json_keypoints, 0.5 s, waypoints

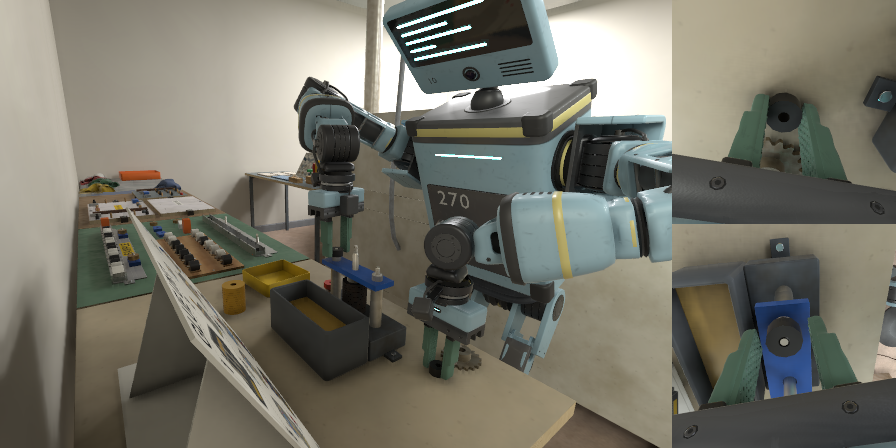R 472 -65 153, 0 0 -100, -99 -12 0, 39. L 443 180 16, 1 -2 -100, 1 -100 2, 25. Base. Camera 873 472 369, -58 -78 -24, -80 59 2
{"right": {"points": [472.0, -65.5, 273.4, 500.7, -61.3, 153.3, 442.3, -68.5, 153.5]}, "left": {"points": [442.2, 182.1, 135.7, 443.7, 157.4, 16.1, 443.3, 202.6, 15.3]}, "base": [0.0, 0.0, 0.000]}

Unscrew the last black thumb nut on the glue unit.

{"right": {"points": [472.3, -65.7, 273.2, 488.7, -59.2, 153.1, 454.6, -71.4, 153.3]}, "left": {"points": [442.2, 182.0, 138.7, 443.8, 150.3, 19.3, 443.3, 209.5, 18.2]}, "base": [0.0, -0.1, 0.000]}
